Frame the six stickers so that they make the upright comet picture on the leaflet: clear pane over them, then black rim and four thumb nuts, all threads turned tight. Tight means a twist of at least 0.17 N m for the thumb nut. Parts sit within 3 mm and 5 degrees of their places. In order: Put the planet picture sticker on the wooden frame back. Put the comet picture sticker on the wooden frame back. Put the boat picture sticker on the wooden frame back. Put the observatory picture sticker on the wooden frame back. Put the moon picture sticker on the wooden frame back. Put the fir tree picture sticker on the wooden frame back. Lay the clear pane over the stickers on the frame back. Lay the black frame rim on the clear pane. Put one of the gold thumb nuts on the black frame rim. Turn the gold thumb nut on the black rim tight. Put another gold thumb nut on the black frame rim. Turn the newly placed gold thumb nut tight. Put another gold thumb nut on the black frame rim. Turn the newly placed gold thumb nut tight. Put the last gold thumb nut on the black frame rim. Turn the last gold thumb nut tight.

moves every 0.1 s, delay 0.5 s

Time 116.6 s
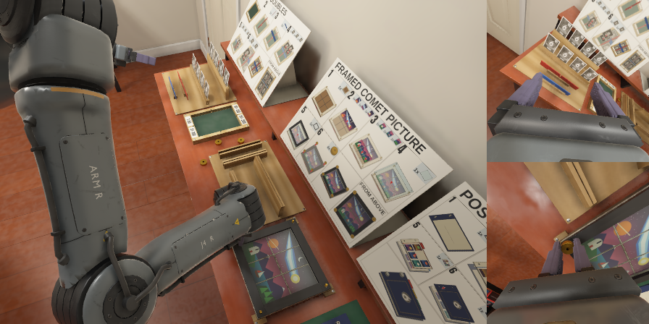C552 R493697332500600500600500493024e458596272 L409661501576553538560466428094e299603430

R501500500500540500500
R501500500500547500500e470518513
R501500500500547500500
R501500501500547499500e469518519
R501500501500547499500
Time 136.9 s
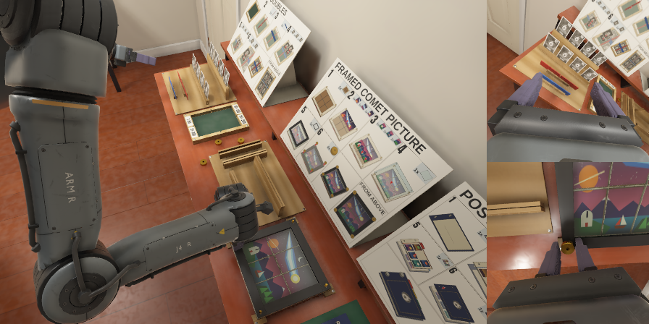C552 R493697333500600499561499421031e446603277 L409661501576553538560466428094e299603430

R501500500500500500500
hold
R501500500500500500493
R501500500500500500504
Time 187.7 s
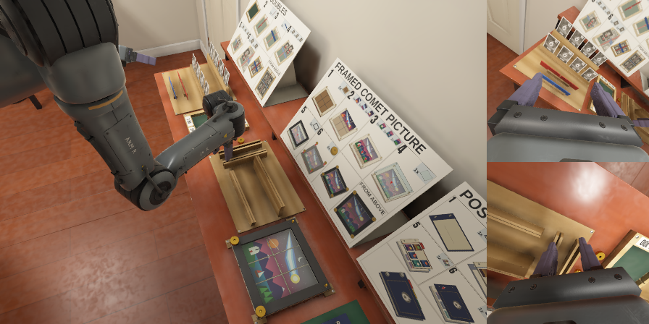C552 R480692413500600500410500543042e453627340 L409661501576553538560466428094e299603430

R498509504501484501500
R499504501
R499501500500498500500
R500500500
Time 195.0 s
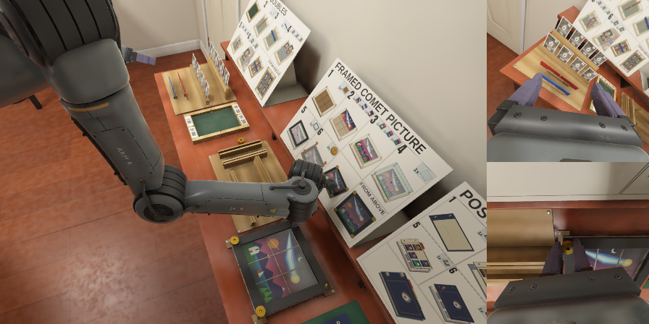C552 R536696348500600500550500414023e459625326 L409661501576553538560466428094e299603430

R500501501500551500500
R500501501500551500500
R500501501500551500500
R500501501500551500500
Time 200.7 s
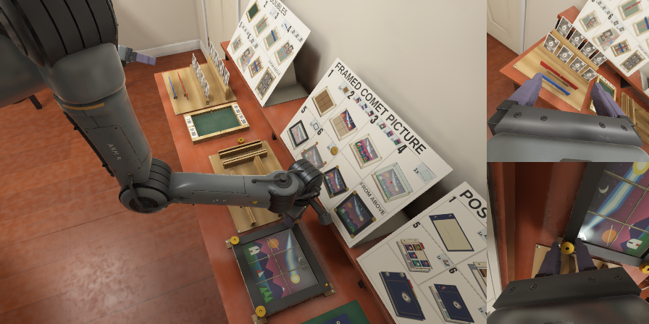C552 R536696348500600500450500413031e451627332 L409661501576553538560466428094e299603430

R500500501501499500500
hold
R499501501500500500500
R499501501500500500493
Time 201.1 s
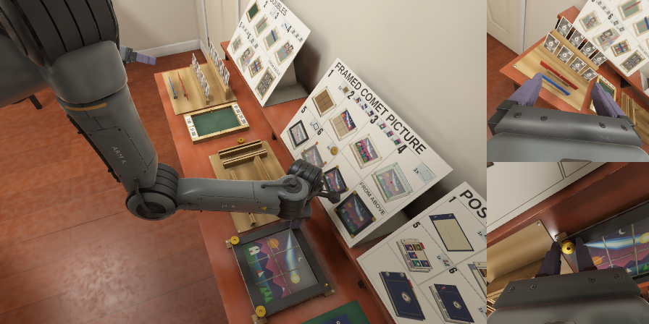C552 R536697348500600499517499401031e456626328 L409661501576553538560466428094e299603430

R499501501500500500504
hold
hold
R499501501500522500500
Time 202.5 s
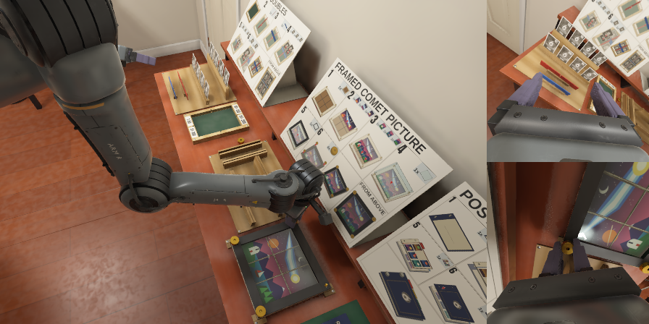C552 R536697348500600500420500440023e449627333 L409661501576553538560466428094e299603430

R500501501500552500500
R500501501500552499500
R500501501500552499500
R500501501501552500500e505500512
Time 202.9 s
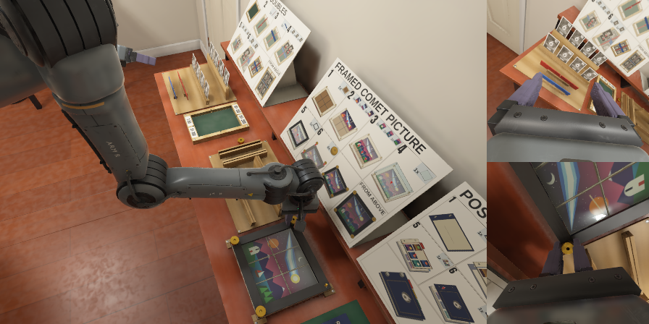C552 R536697348500600500401500514023e447627336 L409661501576553538560466428094e299603430

R500501501501552500500
R500501501500552500500
R501501501500551500500
R501501501500552500500
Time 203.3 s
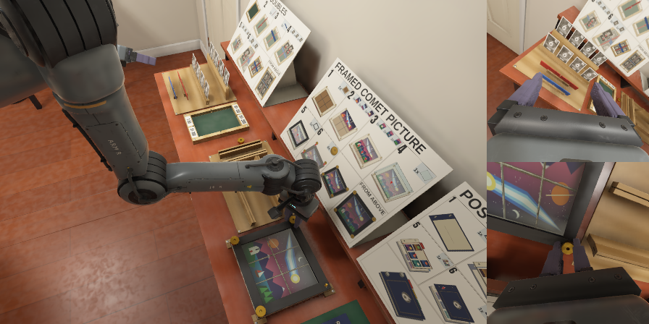C552 R536697348500600500440500580023e447627338 L409661501576553538560466428094e299603430

R501501501500552499500e511497519
R501501500500552499500
R501501500501552500500
R501501500501552500500
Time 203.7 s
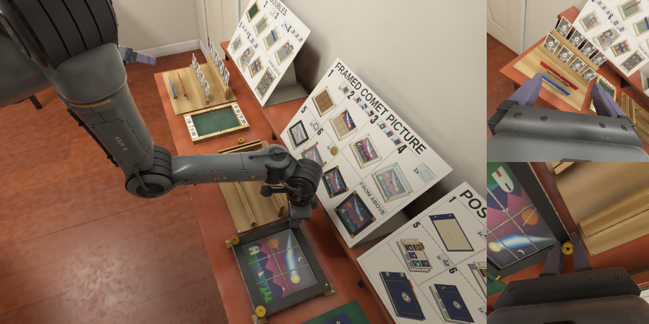C552 R535697348500600500514500599023e450627343 L409661501576553538560466428094e299603430

R500501500500549499510
R500501500500531499508
R500501500500512500500
hold
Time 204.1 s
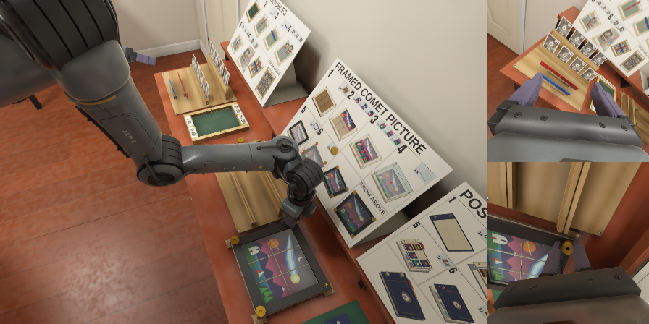C552 R536697348500600500580500560023e456625350 L409661501576553538560466428094e299603430

hold
hold
hold
hold
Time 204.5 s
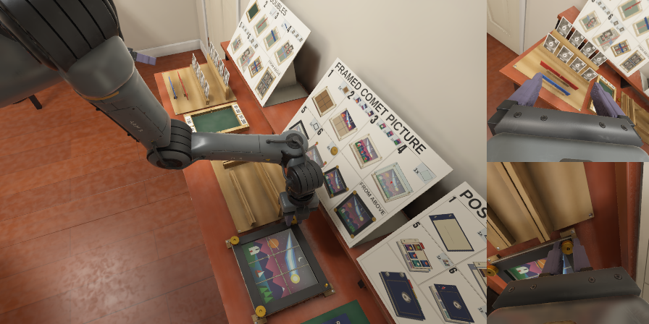C552 R536697348500600500598500518026e459623358 L409661501576553538560466428094e299603430

R500500500500492500500
R500499501500482500500
R500500500500467500500
R500500499500453500500
R500500499500447500500
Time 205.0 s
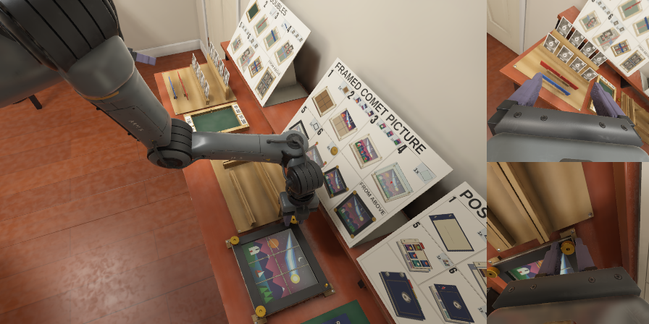C552 R536697348500600500599500517031e459623358 L409661501576553538560466428094e299603430

R500500500501446500500
R500500500501447500500
R500500500500447500500
R500500500500447500500
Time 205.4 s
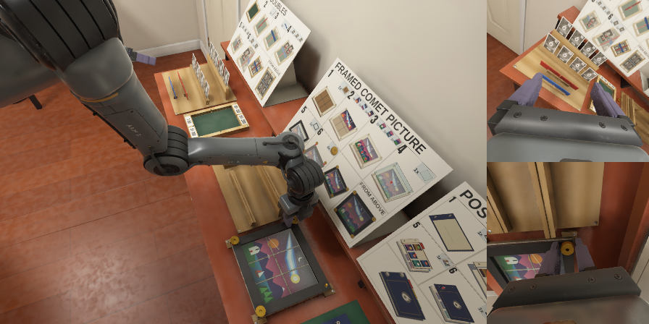C552 R536697348500600500585500553031e457625354 L409661501576553538560466428094e299603430

R500500500501447500500
R500500500501447500500
R500500500501447499500
R500499500500446499500
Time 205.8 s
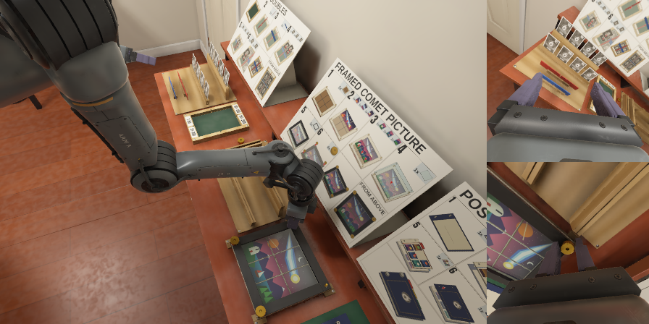C552 R536697348500600500518500598031e451627344 L409661501576553538560466428094e299603430

R500500500500446500500
R500500500500447500500
R500500500501447500500
R500500500501446500500
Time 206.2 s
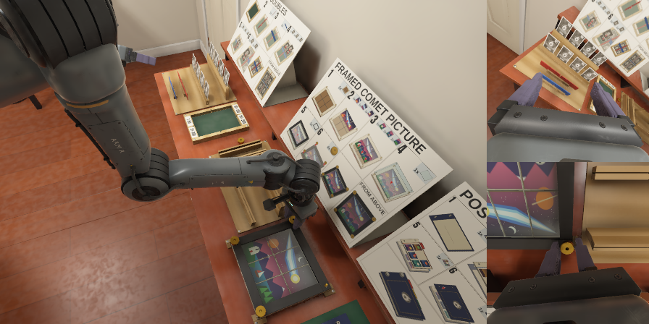C552 R536697348500600500432500573031e447627339 L409661501576553538560466428094e299603430

R500500500500447500500
R500500500500447500500
R500500500500447500500
R500500500500447500500e507499495
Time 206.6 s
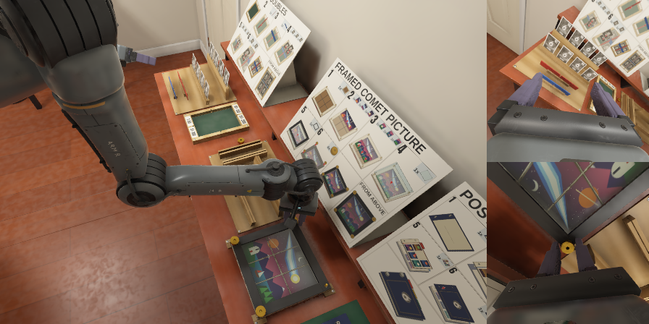C552 R536697348500600500400500499031e447627336 L409661501576553538560466428094e299603430

R500500500500446500500
R500500501501446500500
R500500500500450501486
R501500499500469501500
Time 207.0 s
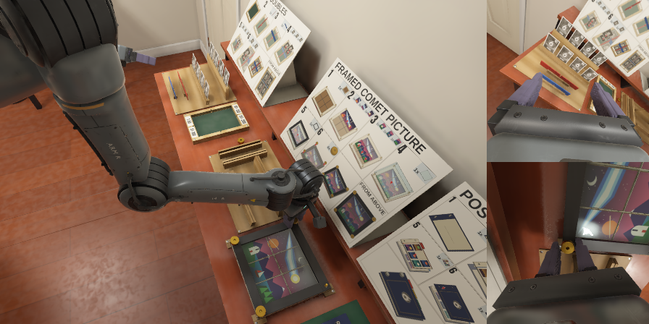C552 R536697348500600500433500425031e450627332 L409661501576553538560466428094e299603430

R501500500501489500500
hold
hold
hold
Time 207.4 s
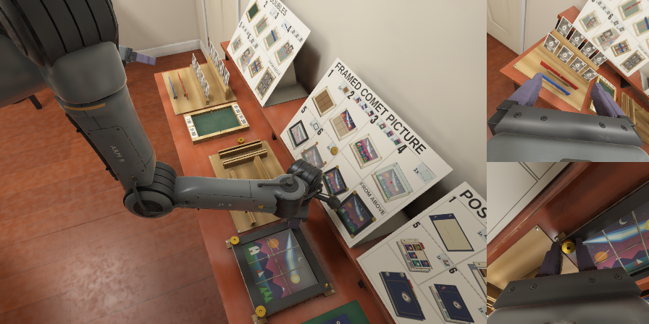C552 R535697348500600499508499400031e455626328 L409661501576553538560466428094e299603430

hold
R500500500500500500493
R500500500500500500504
hold
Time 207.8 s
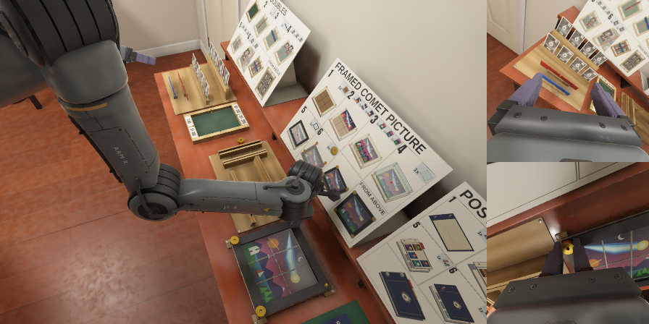C552 R536697348500600500518500402023e456626328 L409661501576553538560466428094e299603430

hold
R500500500500522500500
R500500500500544500500
R499500501500551500500
R499500501500552500500
R500500501500552500500
R500500501500551500500
R500500501500551500500
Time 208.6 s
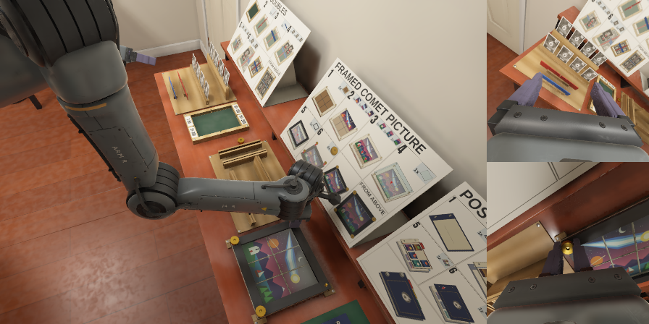C552 R536697348500600500486500401023e453627330 L409661501576553538560466428094e299603430

R500500501500552500500
R500500501500552500500
R500501501500551500500
R500501501500551500500
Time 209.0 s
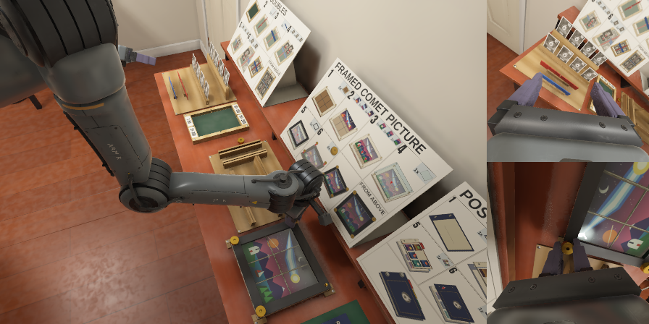C552 R536697348500600500420500440023e449627333 L409661501576553538560466428094e299603430

R500501501501552500500
R500501501501552500500
R500501501500551500500e504500511
R500501501500552500500
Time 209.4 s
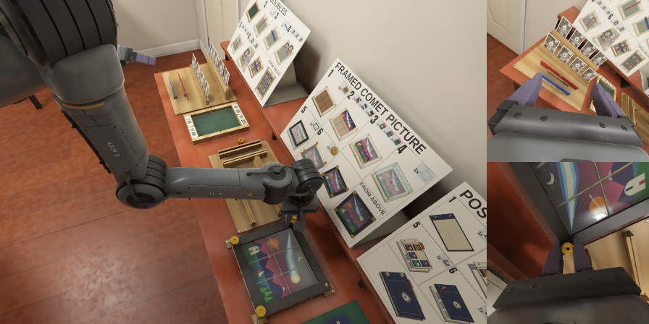C552 R536697348500600500401500514023e447627336 L409661501576553538560466428094e299603430

R500501501500552500500
R500501501500551500500
R501501501500551500500
R501501500500552500500
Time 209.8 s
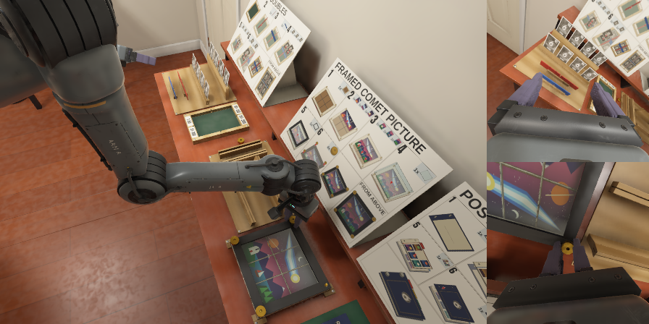C552 R535697348500600500440500580023e448627339 L409661501576553538560466428094e299603430

R501501500500552499500
R500501500500552499500
R500501500500552500500
R500501500501551500500
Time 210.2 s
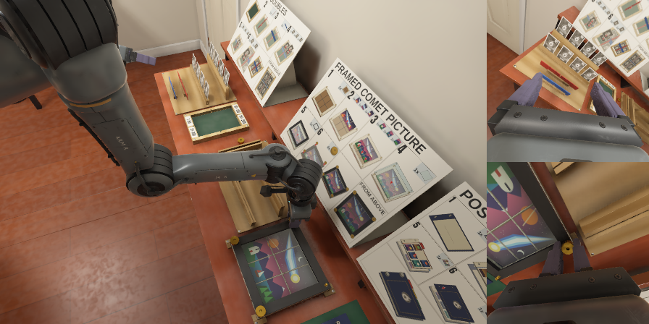C552 R535697348500600500514500599023e451627343 L409661501576553538560466428094e299603430

R500501500501548500510
R500501500500531500508
hold
R500501500500502500500
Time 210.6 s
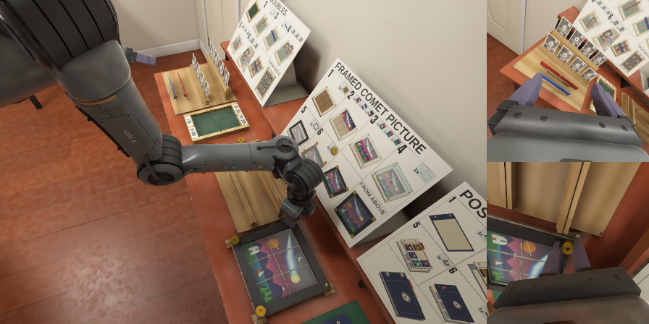C552 R536697348500600500580500560023e455625351 L409661501576553538560466428094e299603430

hold
hold
hold
hold
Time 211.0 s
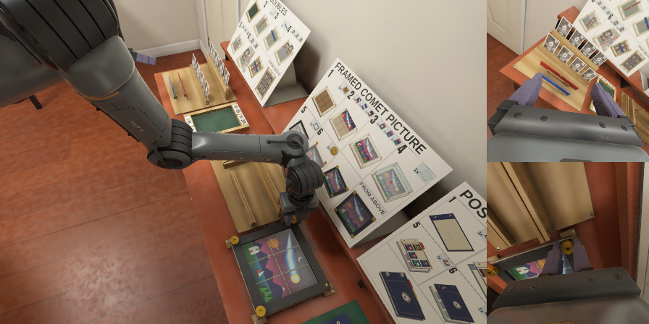C552 R536697348500600500598500518031e459623358 L409661501576553538560466428094e299603430

R500499500500493500500
R500499500500482500500
R500499499500467500500
R500500499500453500500
R500500500500447500500
R499500500501447500500
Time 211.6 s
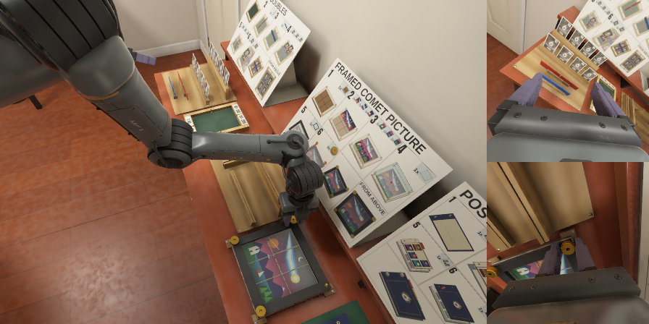C552 R536697348500600500598500519031e459623357 L409661501576553538560466428094e299603430

R500500500501447500500
R500500500500447499500
R500500500501447499500
R500500500501447500500
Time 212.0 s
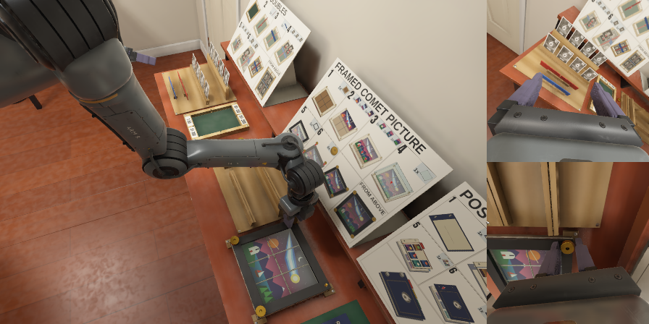C552 R536697348500600499572501569031e454626348 L409661501576553538560466428094e299603430

R500500500500447500500
R500500500500447500500
R500500500500446500500
R500500500500446500500
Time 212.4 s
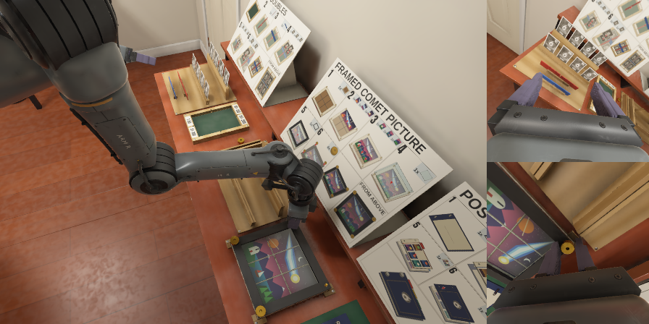C552 R536697348500600500497500600031e449627342 L409661501576553538560466428094e299603430

R500500500501447500500
R500500500501447500500
R500500500500447500500
R500500500500447500500
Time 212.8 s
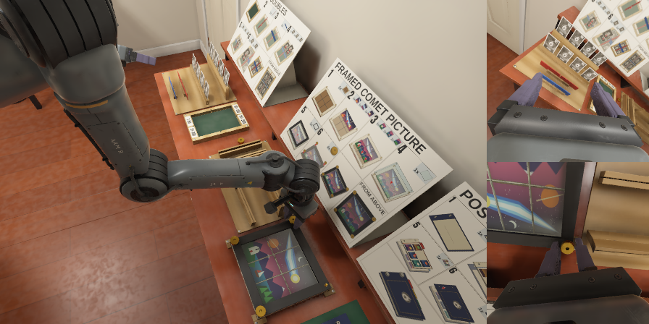C552 R535697348500600500432500573031e447627338 L409661501576553538560466428094e299603430

R500500500501447500500
R501500500501447500500
R501500500500446500500e507499495
R500500500500446500500
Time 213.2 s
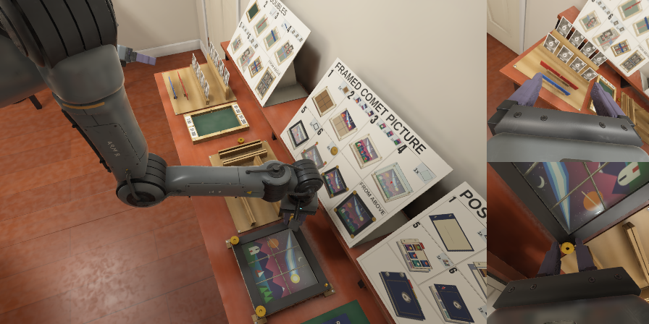C552 R535697348500600500401500488031e448627335 L409661501576553538560466428094e299603430

R499500501500446500500
R500500500500450500486
R501500499500469501500
R500500500501490501500
